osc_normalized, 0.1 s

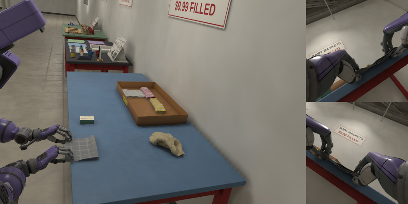R 388 -38 7, 85 24 -47, 46 13 88, 7, tips 15 36 124, 21 58 125, 4 57 125, -13 57 122. L 388 103 7, 85 -24 -47, -45 13 -88, 4, tips 16 -38 123, 21 -57 125, 4 -58 125, -13 -54 122. Base. Camera 373 -1010 694, 34 86 -37, 94 -32 12

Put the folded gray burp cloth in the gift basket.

[0.000, 0.000, 0.000, 0.000, 0.000, 0.000, 1.00, -0.001, 0.022, -0.007, 0.000, -0.014, -0.003, 0.000, -0.008, -0.004, 0.000, 0.000, 0.000, -0.003, 0.000, 0.000, 0.000, 0.000, 0.000, 1.00, 0.000, 0.008, 0.003, 0.000, 0.000, 0.000, 0.000, 0.000, 0.000, 0.000, 0.000, 0.000, 0.000, 0.000, 0.000]
